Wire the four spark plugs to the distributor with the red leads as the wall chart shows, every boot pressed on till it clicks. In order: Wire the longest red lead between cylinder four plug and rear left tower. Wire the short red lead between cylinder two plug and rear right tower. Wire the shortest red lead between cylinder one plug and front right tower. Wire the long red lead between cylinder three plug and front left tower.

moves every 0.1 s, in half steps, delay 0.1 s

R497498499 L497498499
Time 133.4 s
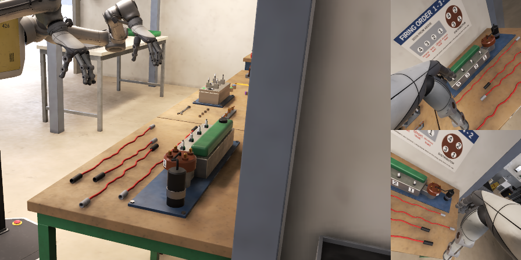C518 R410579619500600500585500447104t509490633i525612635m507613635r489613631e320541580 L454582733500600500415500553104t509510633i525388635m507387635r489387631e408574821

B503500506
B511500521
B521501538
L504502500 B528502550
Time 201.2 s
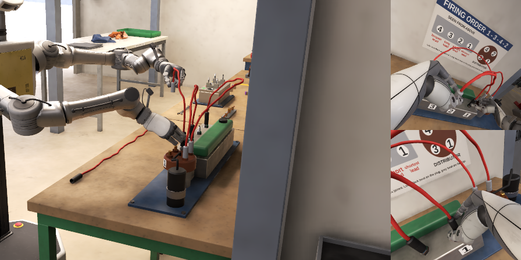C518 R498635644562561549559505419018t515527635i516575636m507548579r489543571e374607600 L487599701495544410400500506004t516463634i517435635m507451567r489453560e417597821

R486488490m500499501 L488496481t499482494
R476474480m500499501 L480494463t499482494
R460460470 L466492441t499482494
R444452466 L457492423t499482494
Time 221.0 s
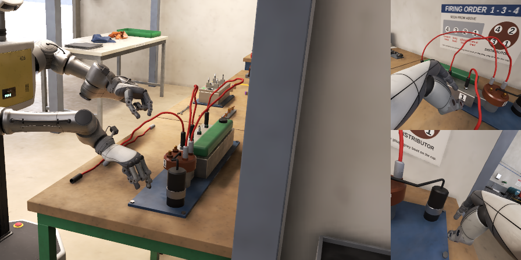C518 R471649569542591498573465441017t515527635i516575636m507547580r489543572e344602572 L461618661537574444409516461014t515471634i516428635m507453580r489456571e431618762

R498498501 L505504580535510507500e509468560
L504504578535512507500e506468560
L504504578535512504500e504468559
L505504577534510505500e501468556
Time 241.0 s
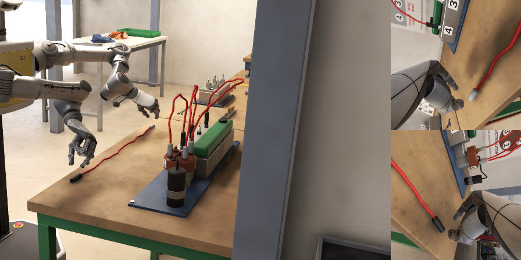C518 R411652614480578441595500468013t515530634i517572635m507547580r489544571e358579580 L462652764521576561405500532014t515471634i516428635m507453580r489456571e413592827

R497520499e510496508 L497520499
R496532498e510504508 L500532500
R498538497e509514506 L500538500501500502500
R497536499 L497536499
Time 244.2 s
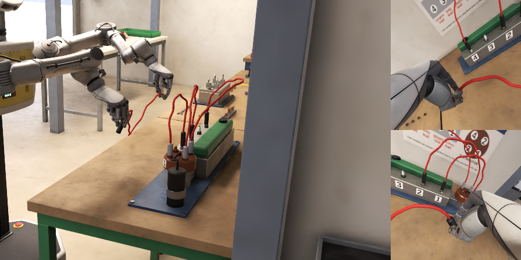C518 R446623648519596519586493449003t516537634i517564635m507549568r489547560e362576583 L476622762502600493403503526002t517462634i517435635m507452568r489453560e393568842

R564470554531508478500t504536482 L541454517469498507500t506463481
R563470555532510480500t504536482 L540454515471496506500t505466484i506533484
R564470554532510480500t505536482 L542454514471496506500t506463481i507536481
R565470556531510478500t505536482 L543454516471498506500t506463481
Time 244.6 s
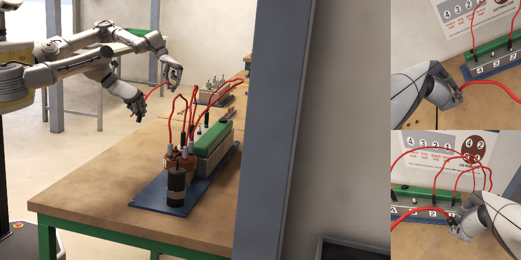C518 R462616662534586539581494442003t516537634i517564635m507549568r489547560e369581590 L486612765497595470403504523002t517462634i517435635m507452568r489454560e393566842

R565470556531510478500t505536482 L540456515471498506500t506463481
R567476555530512479500t505536482 L540456515471496506500t506463481
R569484554530514479500t505536482 L540456515471496506500t506465483i507533483
R575500552526518481500t505536482 L542454514469496507500t505473488i505526488m500499499r500499500e526506481
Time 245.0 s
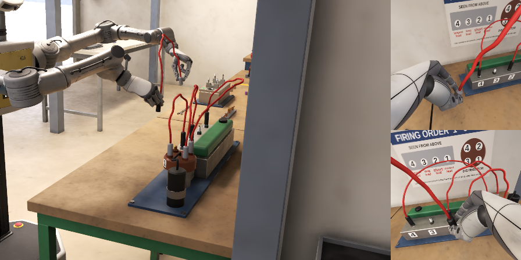C518 R478609674549570553576497435003t516537634i517564635m507549568r489547560e377587600 L495603767492586450402503520002t517461634i517435635m507452568r489454560e396568840

R577514549523524484500t505536482 L542456514469498507500t503481493i503519493m500499498r500499499e533510477
R574534539517528485500t505536482 L540456515471498506500t503483494i503517494m500500499
R570548530510530489500t505536482 L539458514471496506500r500500501
R564554524503528493500t505536482e537512594 L539458514471496506500m500500501
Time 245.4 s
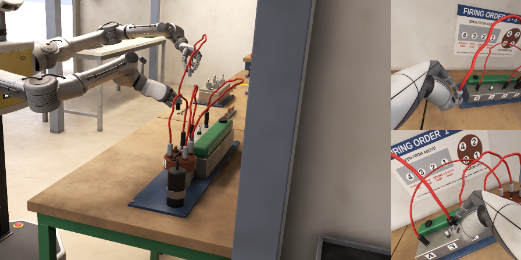C518 R495614684564556553563500423003t516537634i517564635m507549568r489547560e386594618 L505593770489572431402502518003t516462634i517434635m507451566r489453559e402570836

R559554522501524497500t505536482e533490595 L539458514471498506500
R551542522499516498500t505536482e528474591 L535460511473498505500
R545528524t505536482e522472585 L530464510477498505500
R535516518t505536482e517476577 L519474505483498503500
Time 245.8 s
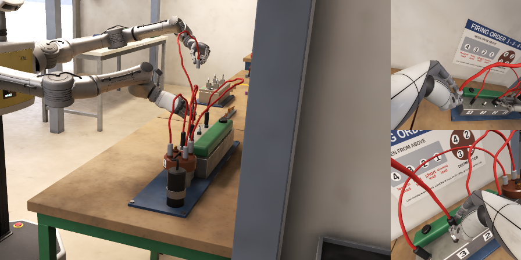C518 R509624689572554544552501415003t516537634i517564635m507549568r489547560e392590636 L514584773487555418401501516003t516462634i517434635m507451567r489453560e410574830

R523508511499502498500t505536482e511482559 L510482501489498502500
R508502505t505536482
R498500501t505536482
Rt504530486i506470485
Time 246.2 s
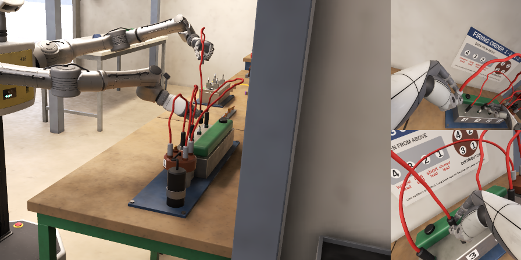C518 R514626692572554543551500414003t516537634i517564635m507549568r489547560e394588642 L516581773487549414401500515003t516462634i517434635m507451567r489453560e411574828

Rt503522491i504477490m500501498r499500499
Rt502516495i503483494m500501499 L497498499
Rt502516494
Rm500499501r500500501
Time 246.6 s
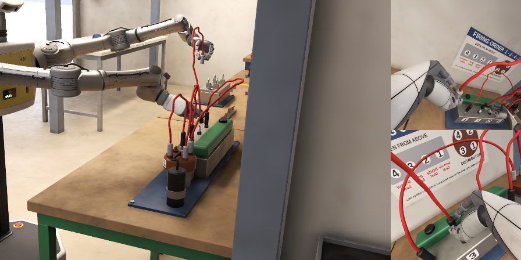C518 R514626692572554543551500414004t516536634i519564636m507550566r488547559e394588642 L517581773487549414401500515003t516462634i517434635m507451567r489453560e411574828

hold
hold
hold
hold
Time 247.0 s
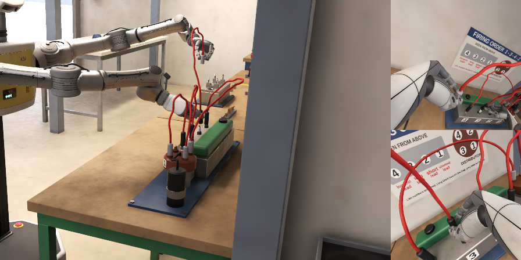C518 R514626692572554543551500414004t516536633i517564635m507548567r488547560e394588642 L517581773487549414401500515003t516462634i517434635m507451567r489453560e411574828

hold
hold
hold
hold
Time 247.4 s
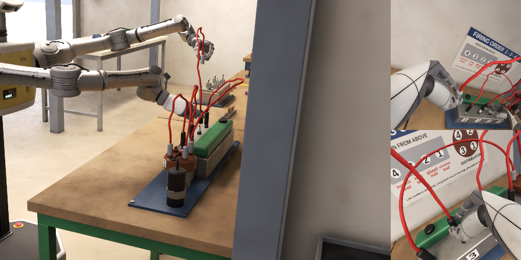C518 R514626692572554543551500414004t516536633i517564635m507548567r488547560e394588642 L517581773487549414401500515003t516462634i517434635m507451567r489453560e411574828

hold
hold
hold
hold
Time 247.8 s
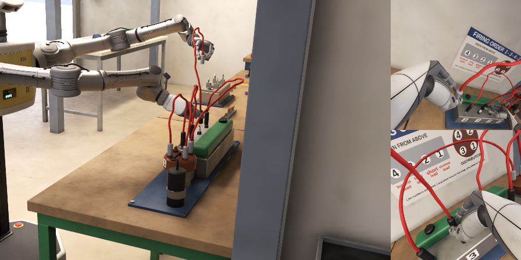C518 R514626692572554543551500414004t516536633i517564635m507548567r488547560e394588642 L517581773487549414401500515003t516462634i517434635m507451567r489453560e411574828

hold
hold
hold
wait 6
R497498499498500504500
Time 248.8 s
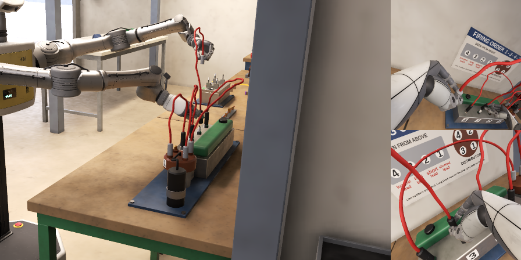C518 R514626692572554543551500414004t516536633i517564635m507548567r488547560e394588642 L517581773487549414401500515003t516462634i517434635m507451567r489453560e411574828

R496498498497500507500e502490522 Le511504491
R494498499495502510500e505484527
R494500499494500513500t504519494i503481493
R494506499496500509500t504518494i503482493
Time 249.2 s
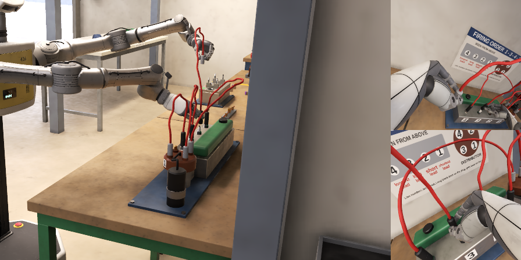C518 R514627692569560541551500414004t516536633i517564635m507548567r488547560e394585645 L517581773487549414401500515003t516462634i517434635m507451567r489453560e411575828

R494514499t504517495i503483494
R494514499499500503500
R496510498
R496504498
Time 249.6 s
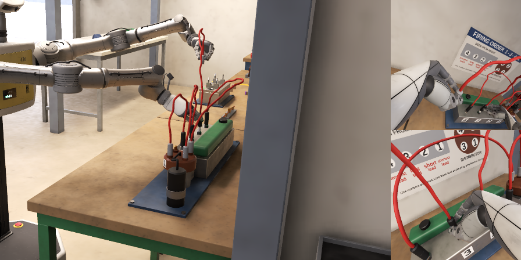C518 R514630691567563540551501414004t516537634i518565636m507548567r488547560e394586647 L517581773487549414401500515003t516462634i517434635m507451567r489453560e411574828

hold
hold
hold
hold
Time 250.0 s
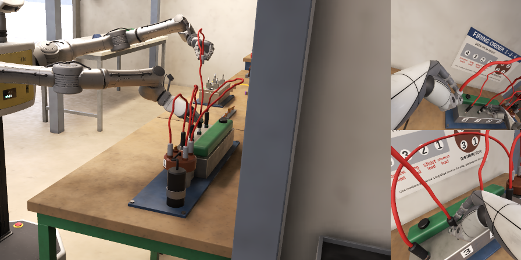C518 R514631691567563540551501414004t516537634i518565636m507548567r488547560e394586647 L517581773487549414401500515003t516462634i517434635m507451567r489453560e411574828

R494496499
hold
R496496498
hold
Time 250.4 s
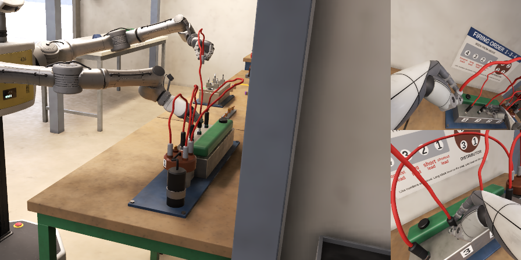C518 R514631691567563540551501414004t516537634i518565636m507548567r488547560e394586646 L517581773487549414401500515003t516462634i517434635m507451567r489453560e411575828

hold
R494500499
R494506499
R496512498t505517494
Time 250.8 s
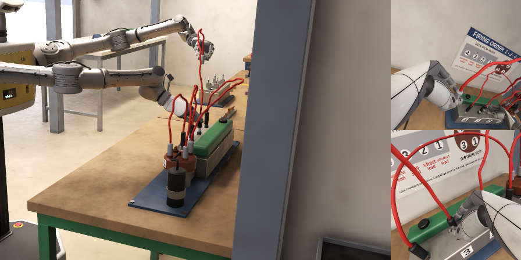C518 R514631691567563540551501414004t516537634i518565636m507548567r488547560e394586646 L517581773487549414401500515003t516462634i517434635m507451567r489453560e411574828

R496516498t505519493i502481492
R496524498t505523491i503477490
R496528498t506526489i505473488
R496530498500500500500t506530487i506470486
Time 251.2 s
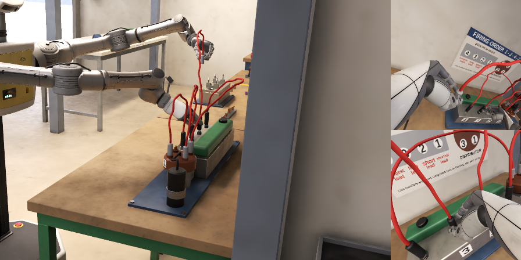C518 R514634691567562540551501414003t516537634i517564635m507548567r488547560e394588647 L516581773487549414401500515003t516462634i517434635m507451567r489453560e411575828

R497532499t507533484i507467483
R497526499t505536482i508464480
R499522498t504535482
R499514498t504535482
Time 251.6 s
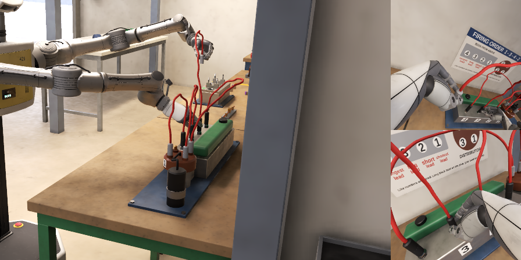C518 R513635691568561540551501414002t517538633i517564635m507548567r488547560e394589647 L516581773487549414401500515003t516462634i517434635m507451567r489453560e412575827

R499506498t504535482
R499498498t504535482
R497490499t504536482
R497490499t504536482
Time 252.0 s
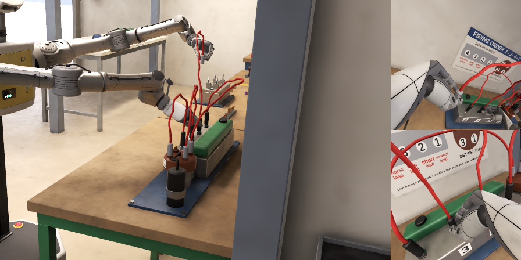C518 R514635691567562540551501414002t516537633i517563635m507548567r488547560e394588647 L517581773487549414401500515003t516462634i517434635m507451567r489453560e412575827

Rt504536482
Rt504536482
Rt504536482
Rt504536482
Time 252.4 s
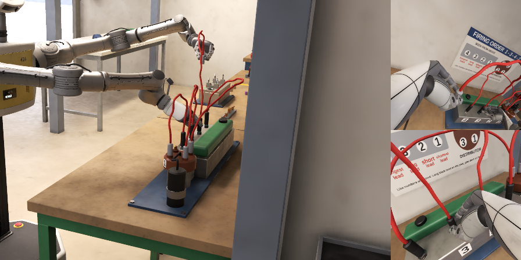C518 R514635691567563540551501414002t516537633i517564635m507548567r488547560e394588647 L517581773487549414401500515003t516462634i517434635m507451567r489453560e411574828

Rt504536482
Rt504536482
Rt504536482
Rt504536482
Rt504536482
Rt503532486i506469485
Rt501514495i502486495
Rt500499500i500501500
R496494498
hold
Rt500500499i500500499
Rt500499500i500502500
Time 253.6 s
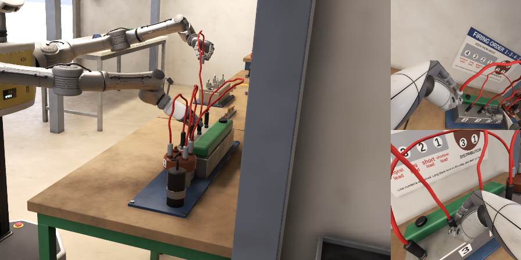C518 R514634691567562540551501414007t516534633i517566635m507549567r488547560e394588647 L517581773487549414401500515003t516462634i517434635m507451567r489453560e411574828

Rt499495500i499506500m500500502r500499502
Rt498491500i499509500m500499505r501497506
Rt499494500i500506500m500499508r501497507
Rm500499505r500498507
Rt500500501r500499505
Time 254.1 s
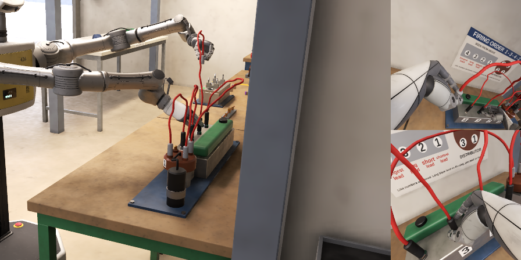C518 R514634691567562540551501414018t515527633i516574635m507547574r489544567e394588647 L517581773487549414401500515003t516462634i517434635m507451567r489453560e411574828

Rm500500502r500500503
hold
Rm500500502r500500501
R496500500m499500502
R494500499m499500502
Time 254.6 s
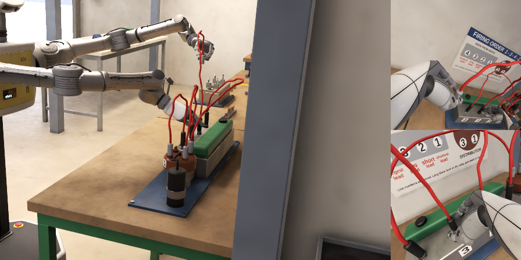C518 R514634691567562540551501414017t515527634i517574635m507547577r489543571e394588647 L517581773487549414401500515003t516462634i517434635m507451567r489453560e411574828

R490492495m500500502 L491496489
R481482488m500500502 L487496475
R466466479m500500502 L478496453
R451454474 L468496430
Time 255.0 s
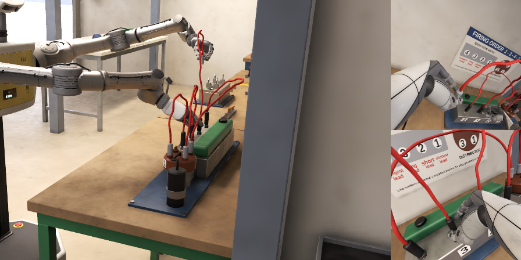C518 R511632690567562540551501414017t515527634i517574635m507547579r489543571e393585640 L515581770487549414401500515003t516462634i517434635m507451567r489453560e410574829

R434450470502500496500 L461496414
R421454471503500493500 L457496404e493490504
R416458463503496493500 L456498403e497486499
R417462453501494494500 L456496403t503481493i503519493
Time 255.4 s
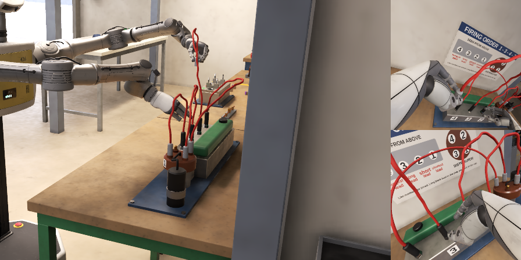C518 R497622684570559541551500414017t515527634i517574635m507547580r489543571e388577621 L507581751487550414401500515003t516462634i517434635m507451567r489453560e407571831

R427468435497492499500 L458498401t503483494i503517494
R441470416491490505500 L457498400
R455474405488486507500 L459498400t503482494i503518494
R462474401487486510500 L459500400498498501500
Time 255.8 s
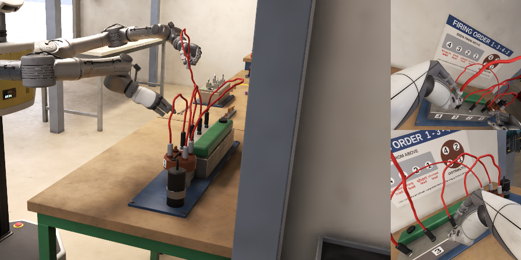C518 R483616668567561543556497417017t515527634i517574635m507547580r489543571e377571601 L499581730487550414401500515003t516462634i517434635m507451567r489453560e409569829

R466476399487486513500 L459502400e524492471
R467476401485486514500 L459504400499496498500e530498465
R464478400486484511500 L459506400499494498500i503517494e535516462
R461480399486484511500 L461508399498494501500t504478492i504521492
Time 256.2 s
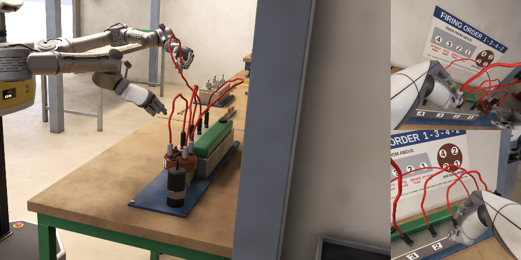C518 R475612647557570542564494424017t515527634i517574635m507547580r489543571e363564587 L491582708489550414401500513004t516463634i517435635m507451567r489453560e415569822

R458482401486486511500 L466510399498492501500t504474490i504525490
R457484404485486514500 L468510400499490498500t505471488i505528487
R453490405485484514500 L467512398499490498500t505467485i506532484
R451492406484484512500e437490464 L467512398498490501500t506464482i507535482
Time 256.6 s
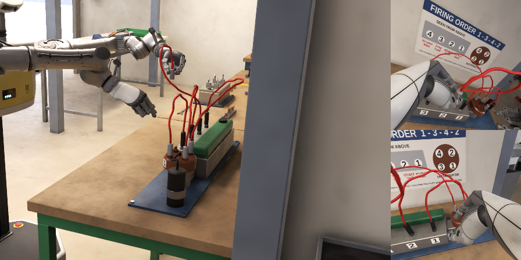C518 R466609626545580539573492432017t515527634i517574635m507547580r489543571e348560576 L484585686494550414400500507003t516462634i517435635m507451567r489453560e425578809

R448496408484484512500e439494467 L468514400498488501500t506462481i508536481
R445498412485484514500 L469516401499486498500t505467485i506531485
R444502413485484514500 L475522403499486498500t505470486i506529486e534538399
R444506413485484514500 L482528403500484500500t506466483i507533483e529534391
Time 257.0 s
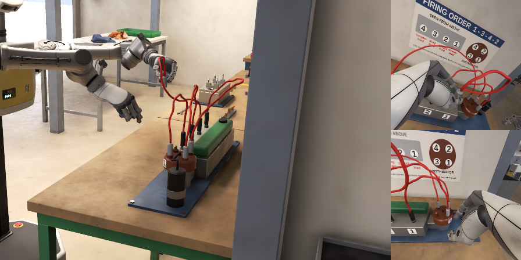C518 R454609606533588534581492442017t515527634i517574635m507547580r489543571e334559569 L478588664502550413400500498003t516462634i517435635m507451567r489453560e433586789

R442506414485484514500 L490536408500482500500t506462481i508536481e522538388
R441504416484484512500 L498546414499480498500t506463481e513544391
R444506422484484512500 L512556424499478498500t506463481e505544398
R451504432486484511500 L522560437497476499500t506463481e498548405
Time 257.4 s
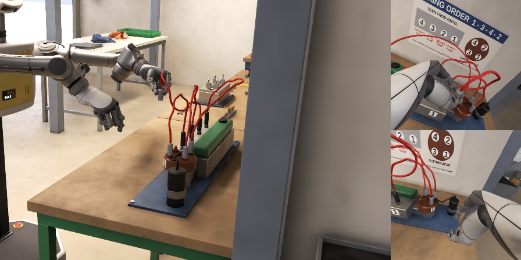C518 R441611586521594527588494453017t515527634i517574635m507547580r489543571e321561565 L477597644514550414401500484003t517462634i517435635m507451567r489453560e436594767

R462504450489488509500 L532570449498476501500t506463481e492550415
R476498468493494507500 L537568458500476500500t506463481i508536480e488544420
R487500487 L538564462500480500500t506463481e486538424
L537556461499484498500t506463481e484532428
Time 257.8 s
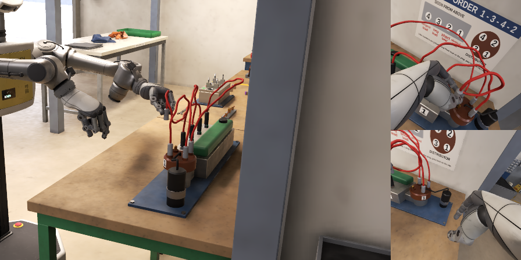C518 R434612575513597521592496460017t515527634i517574635m507547580r489543571e317562564 L485612632528550418405500467002t517462634i517435635m507451567r489453560e434603750

L530544458499490498500t506463481e482526429
L525532456500494500500t506463481e475536433
L518522465t506463481e476534442
L514516477t506463481e484518458
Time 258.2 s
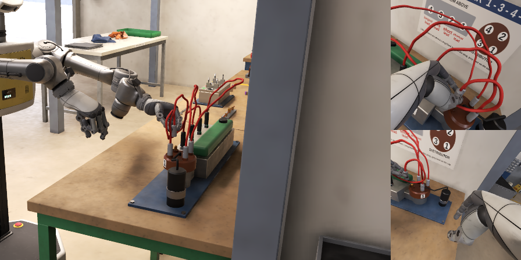C518 R433612575513597521591497460017t515527634i517574635m507547580r489543571e317562564 L491621622533550420408500462002t517462634i517435635m507451567r489453560e429610736

L508508490t506463481e491506475
Lt505462482i507535482e495504489
L499498503t503470487i505529487r500500499
Lt502478492i504521492m500500499
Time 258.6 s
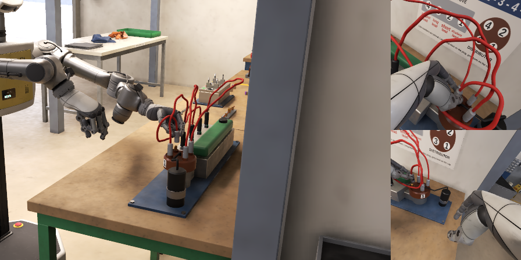C518 R434612575513597521592497460017t515527634i517574635m507547580r489543571e317562564 L493623620534549420408500461003t517462634i517435635m507451567r489453560e428610734

R498498501 Lt502481494i502518494
Lt502481493
Lt502480493m500500501
L500498507t502480493
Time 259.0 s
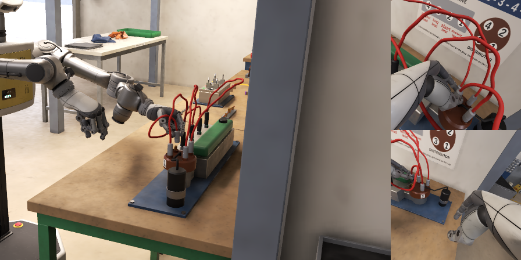C518 R434612575513597521592497460017t515527634i517574635m507547580r489543571e317562564 L493623619534549420408500461003t516462634i517434635m507451566r489453559e428610734

Lt502481493r500500501
Lt502481493
Lt502481493
Lt502481493
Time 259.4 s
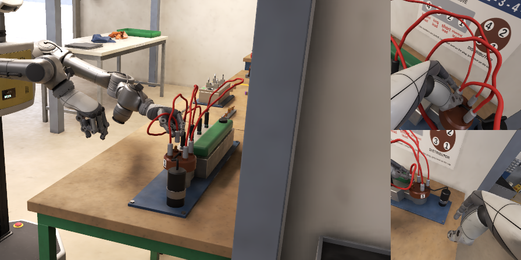C518 R434612575513597521592497460017t515527634i517574635m507547580r489543571e317562564 L493623620534549420408500461003t516462634i517434635m507451567r489453560e429610735

L497498502502500499500t502481493
L497498502506500501500t502481493
L496500500510500501500t502481493
L496502500515498502500t502481493i503519493
L494506501515498502500t502480492i504520492
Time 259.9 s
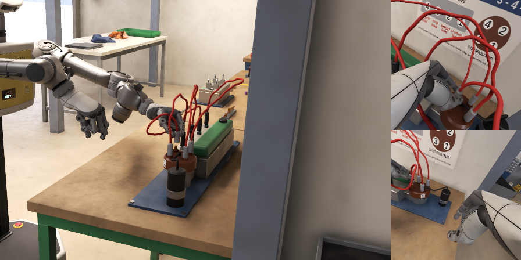C518 R434612575513597521591497460017t515527634i517574635m507547580r489543571e317562564 L493624620534554423408502461003t516462634i517434635m507451567r489453560e428608733

L497512502508500502500t503475490i505524490
L498518504504500502500t502480493i503519493
L498516504t502479493e497502495
L497512502500500500500t502480493i497520492
